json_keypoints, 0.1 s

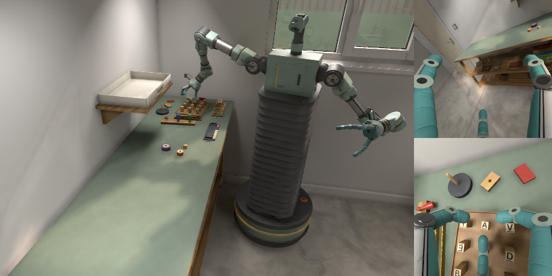R -6 -721 92, 34 -54 -77, -82 22 -52, 47, tips 0 -32 132, 27 16 133, -27 16 132. L 408 357 240, 68 -71 -18, -71 -70 4, 142, tips 0 82 147, 71 -41 147, -71 -41 147. Base. Camera 1759 276 875, -80 -37 -48, -43 90 2
{"right": {"points": [-47.2, -655.8, 183.9, 21.6, -728.5, 109.7, -33.6, -713.9, 74.5], "thumb": [0.0, -31.7, 132.3], "index": [27.1, 15.6, 132.6], "middle": [-27.2, 16.1, 132.2]}, "left": {"points": [325.6, 442.2, 261.6, 349.9, 300.6, 243.8, 465.5, 414.0, 237.1], "thumb": [0.0, 82.0, 146.6], "index": [71.1, -41.0, 146.5], "middle": [-71.1, -41.0, 146.5]}, "base": [0.0, 0.0, 0.000]}

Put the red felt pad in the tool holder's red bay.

{"right": {"points": [-54.7, -676.7, 180.6, 17.0, -743.7, 103.9, -42.4, -739.8, 73.9], "thumb": [0.0, -31.6, 132.3], "index": [27.2, 15.6, 132.5], "middle": [-26.6, 15.5, 132.6]}, "left": {"points": [325.6, 442.3, 261.6, 349.9, 300.6, 243.7, 465.5, 414.1, 237.0]}, "base": [0.0, -0.1, 0.000]}
